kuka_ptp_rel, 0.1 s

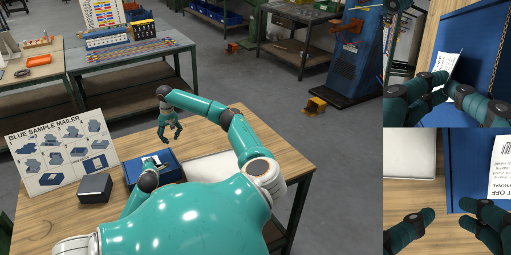R joints 85 37 -55 66 78 -101 -46, 571 -137 988, 1 1 -100, 0 100 1, 26, tips 0 -22 145, 12 21 146, -12 21 147. L joints 30 7 -39 118 -13 -79 53, 488 -20 936, 84 -24 -49, -54 -18 -82, 0, tips 0 5 145, 12 -5 146, -12 -5 146. Torso joints 485. Base. Camera -356 87 1739, 76 -27 -59, -38 -92 -7

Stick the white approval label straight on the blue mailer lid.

R: GRIP(26.6)
